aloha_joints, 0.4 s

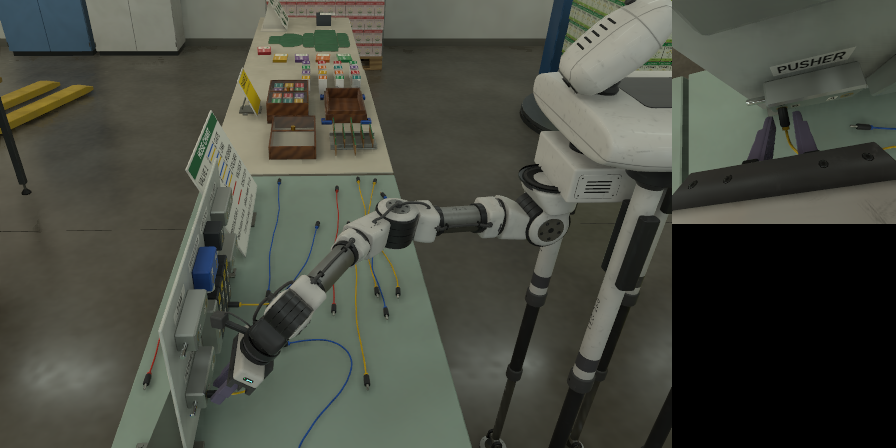R joints -7 96 -95 52 66 -72 63, 940 366 136, 59 0 -81, 1 -100 1, 25. Torso joints 612. Base. Camera 763 1075 939, -4 -85 -53, -100 4 1
[-0.116, 1.684, -1.653, 0.915, 1.149, -1.263, 1.102, 0.23, 0.612, 0.000, 0.000, 0.000]

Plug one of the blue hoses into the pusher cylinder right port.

[0.130, 1.745, -1.583, 1.312, 1.198, -1.290, 1.084, 0.23, 0.613, 0.000, 0.000, 0.000]
